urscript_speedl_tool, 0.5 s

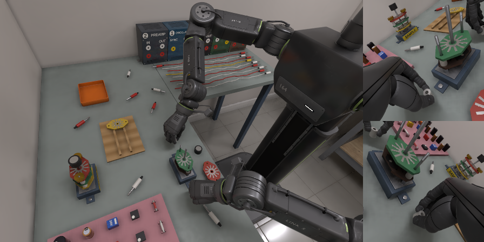R 29 575 429, 1 100 -2, -64 -1 -76, 6, tips 13 28 104, 17 46 105, 3 46 106, -11 40 103, -24 41 92. L 103 577 244, 0 95 32, 100 0 -1, 2, tips 13 -27 105, 13 -48 105, 6 -37 56, -8 -34 50, -18 -34 45. Base. Camera 619, 7 73 68, 100 -9 0

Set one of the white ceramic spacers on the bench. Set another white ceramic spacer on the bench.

speedl(in_tool([-0.001, 0.000, 0.031, 0.00, 0.00, 0.00]), a=5) # right
rq_move(255) # right
set_thumb([0.000, 0.000, 0.000]) # right
set_index([0.000, 0.000, 0.000]) # right
set_middle([0.000, 0.000, 0.000]) # right
set_ring([0.000, 0.000, 0.000]) # right
set_little([0.000, 0.000, 0.000]) # right
speedl(in_tool([-0.010, 0.000, 0.029, 0.00, 0.00, 0.00]), a=5) # left
rq_move(255) # left
set_thumb([0.000, 0.000, 0.000]) # left
set_index([0.000, 0.000, 0.000]) # left
set_middle([0.000, 0.000, 0.000]) # left
set_ring([0.000, 0.000, 0.000]) # left
set_little([0.000, 0.000, 0.000]) # left
set_base([0.000, 0.000, 0.000])
